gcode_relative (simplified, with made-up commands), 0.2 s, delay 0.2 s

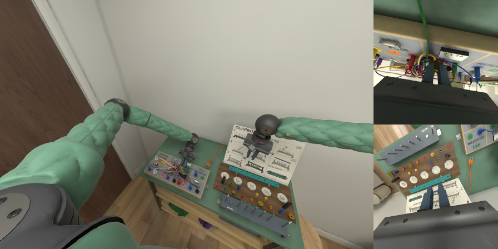R 630 -135 297, 1 0 -100, 23 97 0, 14. L 589 236 47, -71 10 -70, -14 -99 0, 11. Camera 142 30 827, 73 28 -63, 36 -93 0

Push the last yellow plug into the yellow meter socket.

T1 G91 G1 X0.7 Y-0.1 Z-0.4
T2 G91 G1 X0.8 Y-0.4 Z5.4 A0.0 B0.0 C0.0 S0.0
